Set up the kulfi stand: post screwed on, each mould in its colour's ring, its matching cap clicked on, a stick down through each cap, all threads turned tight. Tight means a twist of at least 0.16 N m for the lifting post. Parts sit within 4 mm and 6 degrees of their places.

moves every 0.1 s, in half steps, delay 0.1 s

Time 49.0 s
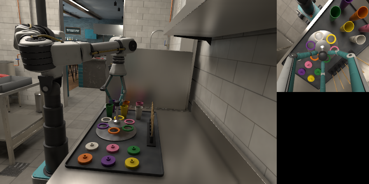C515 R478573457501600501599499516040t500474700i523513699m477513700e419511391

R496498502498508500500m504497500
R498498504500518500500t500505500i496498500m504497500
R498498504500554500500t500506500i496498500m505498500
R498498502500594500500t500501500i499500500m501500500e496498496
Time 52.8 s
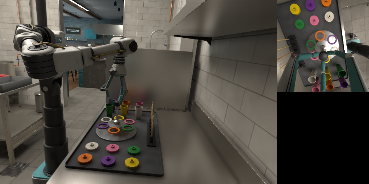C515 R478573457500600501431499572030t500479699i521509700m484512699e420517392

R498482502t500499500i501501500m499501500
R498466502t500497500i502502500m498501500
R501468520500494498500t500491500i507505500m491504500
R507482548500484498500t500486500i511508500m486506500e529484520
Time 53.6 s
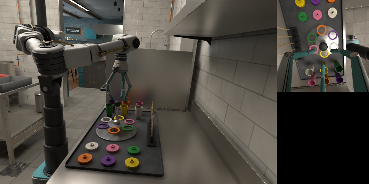C515 R481570471500600500420500560068t500460699i535520699m465520699e432516403

R526518639500464498500
R526518639500464498500
R524522637500464498500
R522526637500464500500
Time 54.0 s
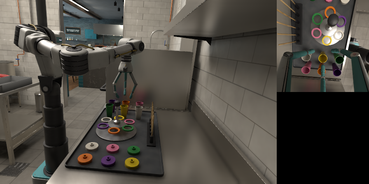C515 R486574494500600500409500542069t500459699i536520699m465521699e445518421

R511534628500462500500
R498544616502462498500
R487548593502464498500
R482544571502464498500
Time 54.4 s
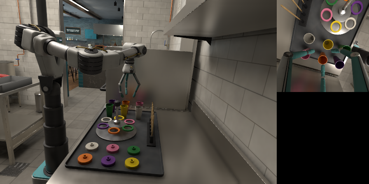C515 R488580515500600500402500521069t500459699i536520699m465521699e451520436

R484530545500472498500
R491516525500482498500
hold
hold
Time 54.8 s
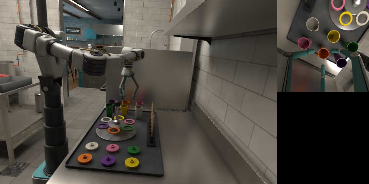C515 R486585522500600500400500506069t500459699i536520699m465521699e452522440

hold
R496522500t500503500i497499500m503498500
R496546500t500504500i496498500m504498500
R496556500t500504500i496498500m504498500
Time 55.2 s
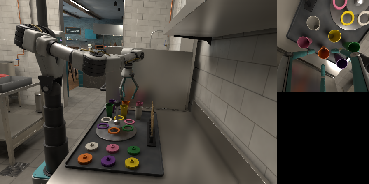C515 R486589522500600500400500506064t500462699i533519700m467519699e452524440

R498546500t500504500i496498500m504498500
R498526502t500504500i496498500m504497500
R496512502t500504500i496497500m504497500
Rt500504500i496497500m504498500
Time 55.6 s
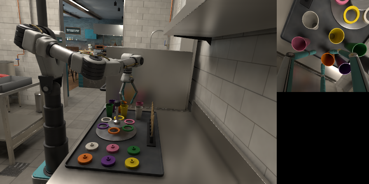C515 R486595522500600500400500506054t500467699i529516700m471516699e451527440

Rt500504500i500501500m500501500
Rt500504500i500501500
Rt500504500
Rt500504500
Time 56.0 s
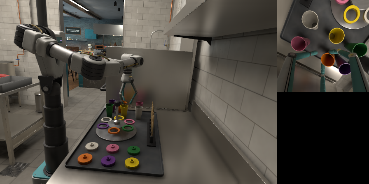C515 R486595522500600500400500506051t500472699i529516700m471517699e451527440

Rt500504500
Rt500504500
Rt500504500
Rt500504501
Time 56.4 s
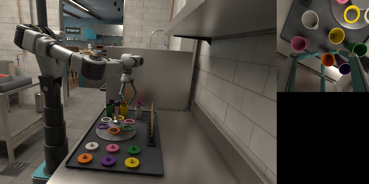C515 R486595522500600500400500506047t500478699i529516700m471517699e451527440

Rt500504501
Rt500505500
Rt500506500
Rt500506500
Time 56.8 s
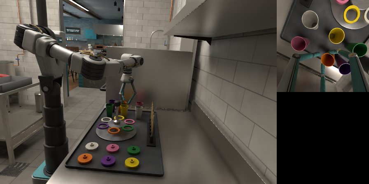C515 R486595522500600500400500506043t500484700i529516700m471517699e451527440

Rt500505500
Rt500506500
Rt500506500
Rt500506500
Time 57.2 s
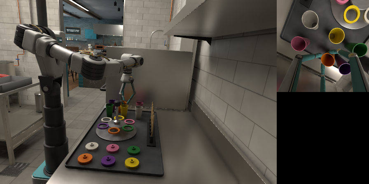C515 R486595522500600500400500506037t500492700i529516700m471517699e451527440

R496498500t500482500i493496500m507496500
R492498500t500475500i498499500m502498500
R488498499t500478499i501501500m499501500
R482498497
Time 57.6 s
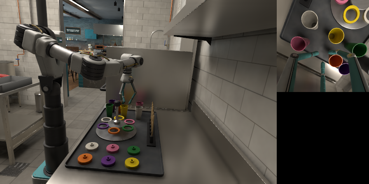C515 R485595522500600500400500506048t500470700i527515700m473515699e450527440

R480498495t500497500m498501500
R478498495
R478498495
R480498497
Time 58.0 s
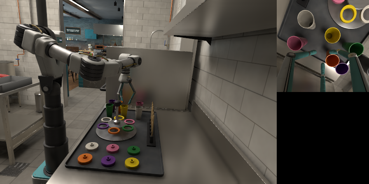C515 R482595521501600500400501506053t500467700i528516700m472516699e450527438

R484498497
hold
hold
hold
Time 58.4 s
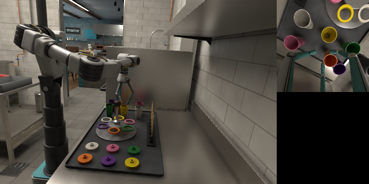C515 R480595520501600500400501506053t500467700i528516700m472516699e449528437

R496498502t500499500i501501500m499501500
R494498502t500493500i506504500m494504500
R490498501
R486498501
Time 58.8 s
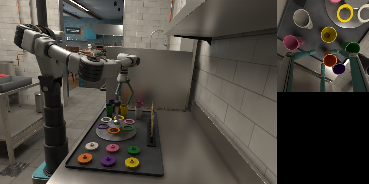C515 R479595520500600500400500506064t500461700i533519700m467519699e449528436

R478498501
R470498504
R468498504
R468498504
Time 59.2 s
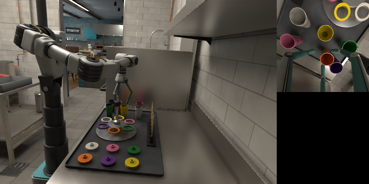C515 R475595520501600500400501506067t500460700i534520700m466520699e448528435

R478500503
hold
hold
R498498502
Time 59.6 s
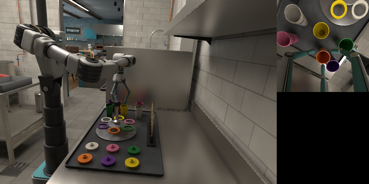C515 R473595520500600500400500506067t500460700i534520700m466520699e448529435

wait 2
Rt500505500i496497500m504497500
R498498502500500502500
Rt500505500i495497500m504497500
Rt500505500i495497500m504498500
Rt500505500i495497500m504498500
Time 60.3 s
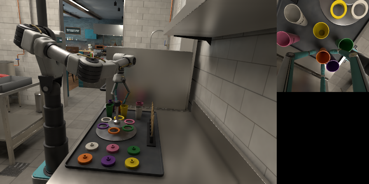C515 R473595520500600500400500506056t500466700i529517700m470517699e448529435

Rt500505500i495497500m504498500
Rt500505500i495497500m504498500
Rt500505500i495497500m504498500
Rt500502499i497498499m502499499
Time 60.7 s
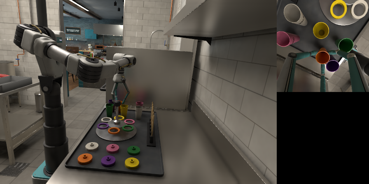C515 R473595520499600500400499506045t500472700i524514700m474515700e448529435

Rt500506498i492495497m508495498
hold
Rt500505499
R498490502i493496498m507496498
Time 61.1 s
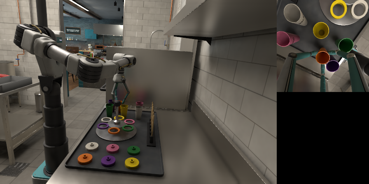C515 R473595520499600500400499506043t500472699i523513699m475514699e448529435

R498478502
R498458502
R498440502
R498416502
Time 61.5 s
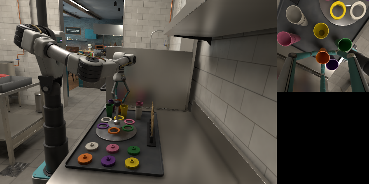C515 R473591520499600501400499506043t500472699i523513699m475514699e449526435

R498394500e516436495
R493388484e513416481
R488396459e500416456
R480424427e480424423
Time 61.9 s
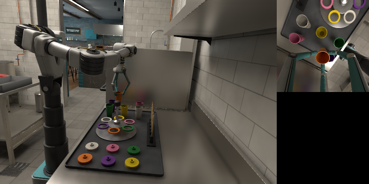C515 R472575519500600500400500506043t500472699i523513699m475514699e451514432

R472456399e458448398
R467482384
R465496378
R465502378
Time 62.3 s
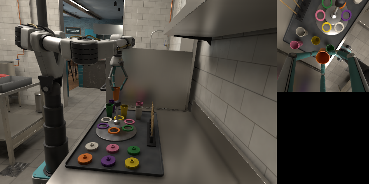C515 R468567502500600501400500506043t500472699i523513699m475514699e443508415

R465504378
R465504378
R465502378
R467502378
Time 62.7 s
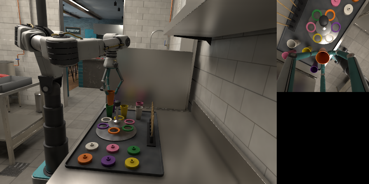C515 R463568480500600501400500506043t500472699i523513699m475514699e428508397

R467502378
R475506377
R489510378
R518518389e415488453
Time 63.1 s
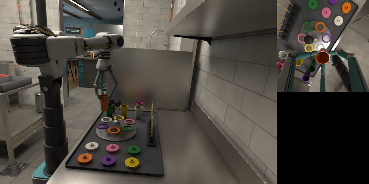C515 R458569459500600501400500506043t500472699i523513699m475514699e409507384

R555526407
R580532427
R589536445
R576538460
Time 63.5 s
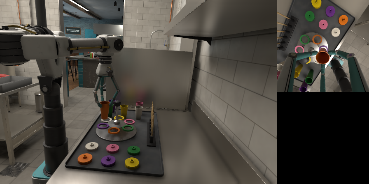C515 R467574443499600501400499506043t500472699i523513699m475514699e405507382

R553540473498500498500
R529532484
R514520493
hold
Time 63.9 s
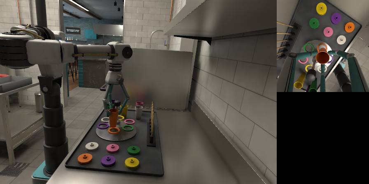C515 R476580438499600500400499506043t500472699i523513699m475514699e408509383

hold
hold
hold
R498512502
R498528502
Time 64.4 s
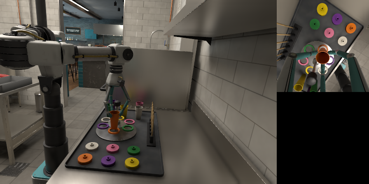C515 R477581438500600500400500506043t500472699i523513699m475514699e408509383

R498544502
R498550502
R498546502
R498536502
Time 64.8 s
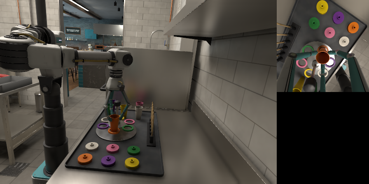C515 R477589438499600500400499506043t500472699i523513699m475514699e408512383

R498524502
R496514504
R498504504
hold
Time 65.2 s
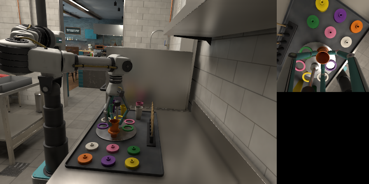C515 R477593438500600500400500506043t500472699i523513699m475514699e408513384

hold
R498498502502498500500t500504499i495496499m505498499
Rt500501500i498499500m502499500
R498498502500498500500t500499500i501500500m499500500
R498496502500498500500t500499500i501501500m499500500
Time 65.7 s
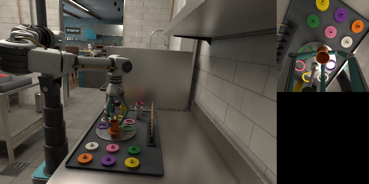C515 R477593438500600501400500505044t500472699i524514700m475515699e407513383

R498490502t500498500i501501500m498501500
R498482502t500498500i502501500m498501500
R498468502t500495500i506503500m495503500
R498454504t500489500i510506500m491505500
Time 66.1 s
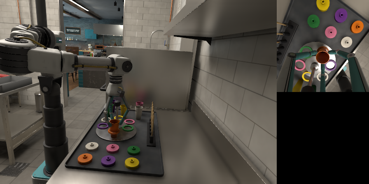C515 R477592438499600501400499504050t500469699i526515700m472516699e407513383

R498438502498502500500m493504500
R498424502498504500500
R498404502
R496390508e504458498
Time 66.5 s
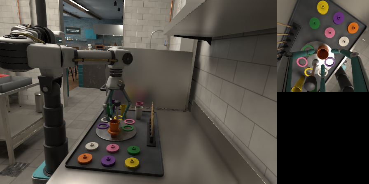C515 R477582438500600500400500505069t500459699i535520700m465520699e408509383

R492388529e510464501
R483402555500500500500e523470511
R477432585e537482520
R472462608
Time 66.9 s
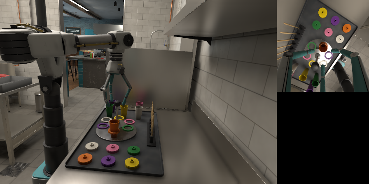C515 R476564443500600500400500506069t500459699i535520700m464520699e412503385

R469484620
R467498624
R467512622
R467528620
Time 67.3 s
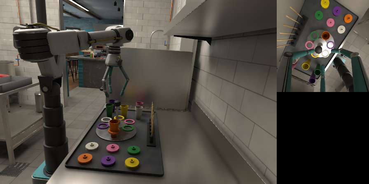C515 R471562463500600500400500506069t500459699i535520700m464520699e423504392

R468546614
R470560608
R472568604
R471570600
